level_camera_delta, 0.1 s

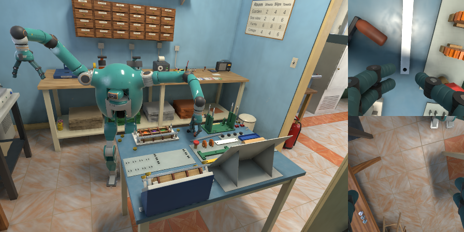R -817 397 1155, 0 100 0, 99 0 17, 126, tips 0 -75 146, 12 74 147, -12 74 147. L 216 728 1215, 0 100 -1, 48 -2 -88, 26, tips 0 21 145, 12 -22 147, -12 -22 147. Base. Camera 805, 4 45 89, 100 -9 0

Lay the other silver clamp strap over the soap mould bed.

R500500500 L546486526500500500501t500500500i500500499m500500500 B500500500
